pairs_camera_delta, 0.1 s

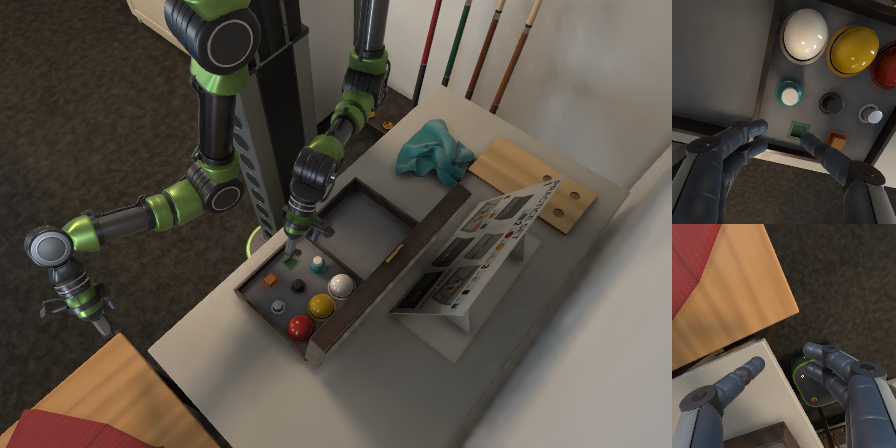R -500 208 1038, 3 51 86, -47 -75 46, 42, tips 0 -30 145, 12 29 146, -12 29 146. L -77 47 1139, 3 50 86, -55 73 -41, 35, tips 0 27 145, 12 -26 146, -12 -25 146. Base. Camera 1120, -3 -50 -86

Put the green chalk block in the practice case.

R: position x=+0 y=+0 z=+0 grip=+1 thumb thumb_x=+0 thumb_y=-1 thumb_z=+0 index index_x=+0 index_y=+0 index_z=+0 middle middle_x=+0 middle_y=+0 middle_z=+0 | L: position x=+63 y=-38 z=+21 rotation rx=+0.3 ry=-2.0 rz=-4.7 thumb thumb_x=+0 thumb_y=+1 thumb_z=+0 index index_x=+0 index_y=+0 index_z=+0 middle middle_x=+0 middle_y=+0 middle_z=+0 | base forward=+0 left=+0 turn_left=+0.0
